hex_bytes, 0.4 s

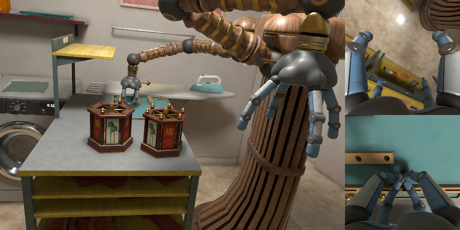R -229 514 1623, -5 100 -1, -56 -3 -83, 10, tips 0 -15 178, 15 0 178, 1 15 178, -15 0 178. L 297 203 571, 0 100 0, -2 0 100, 195, tips 0 110 179, 110 0 179, 0 -110 179, -110 0 179. Base. Camera 544, 3 33 94, 99 -10 0

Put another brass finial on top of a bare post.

80080A767800800800FFF800800800800800800800800800800800800800800800800800800000800800800800800800800800800800800800800800800
